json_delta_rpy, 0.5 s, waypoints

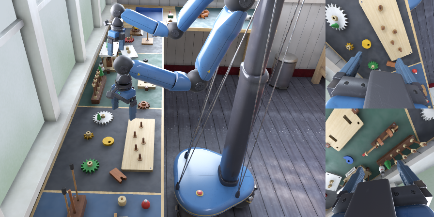R 611 -222 1058, 10 3 -99, 48 87 7, 94. L 510 305 1025, 4 0 -100, -77 64 -3, 94. Base. Camera 367 1290 1774, -2 -80 -59, -100 0 3

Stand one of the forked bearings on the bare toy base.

{"right": {"position": {"x": -0.8, "y": -1.8, "z": -51.5}, "rotation": {"roll": 0.1, "pitch": -0.1, "yaw": 0.0}}, "left": {"position": {"x": -0.9, "y": -1.8, "z": -51.2}, "rotation": {"roll": 0.1, "pitch": -0.1, "yaw": 0.0}}, "base": {"forward": -0.1, "left": -0.1, "turn_left": 0.0}}
